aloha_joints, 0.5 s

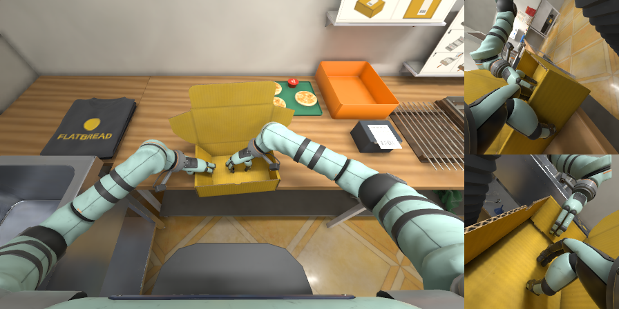R joints 45 29 -53 84 96 -71 -27, 436 -26 835, 0 0 -100, -2 100 0, 35, tips 11 14 104, 18 62 105, 4 62 105. L joints 23 38 -35 108 78 -68 -28, 414 105 855, 26 -5 -96, -10 99 -8, 38, tips 12 -17 104, 18 -68 106, 4 -68 105. Torso joints 308. Base. Head 0 52. Camera 98 1 1426, 57 0 -82, 0 -100 0
[0.394, 0.655, -0.610, 1.886, 1.357, -1.190, -0.487, 0.47, 0.012, -0.017, 0.104, 0.018, -0.068, 0.106, 0.004, -0.068, 0.105, 0.788, 0.509, -0.920, 1.464, 1.672, -1.235, -0.478, 0.44, 0.011, 0.014, 0.104, 0.018, 0.062, 0.105, 0.004, 0.062, 0.105, 0.308, 0.000, 0.000, 0.000, -0.002, 0.906]

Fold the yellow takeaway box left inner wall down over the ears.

[0.425, 0.664, -0.640, 1.902, 1.313, -1.256, -0.406, 0.05, 0.015, -0.042, 0.098, 0.017, -0.054, 0.103, 0.004, -0.059, 0.104, 0.777, 0.500, -0.924, 1.444, 1.660, -1.225, -0.493, 0.25, 0.014, 0.020, 0.104, 0.018, 0.063, 0.106, 0.003, 0.062, 0.105, 0.307, 0.000, 0.000, 0.000, -0.002, 0.906]
